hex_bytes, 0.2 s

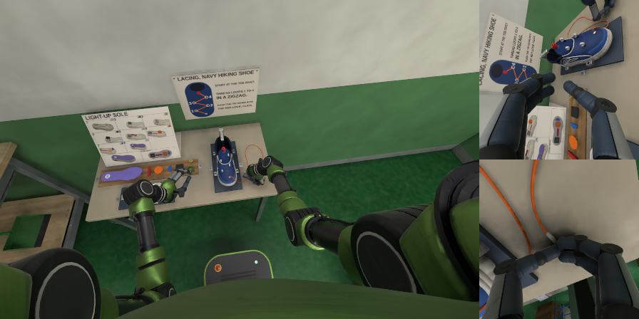R 78 1003 438, 0 100 0, 95 0 -31, 0, tips 0 -7 129, 12 7 131, -12 5 131. L -229 791 373, 47 42 77, 7 86 -51, 12, tips 0 15 145, 12 -14 147, -12 -14 147. Base. Head -8 60. Camera 1003, 0 87 50, 100 0 0

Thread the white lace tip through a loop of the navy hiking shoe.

7FB7FE806800800800FFF80081F7F38007D87EE8007E17F4800800800800800800E62800800800800800800800800800800800800800800
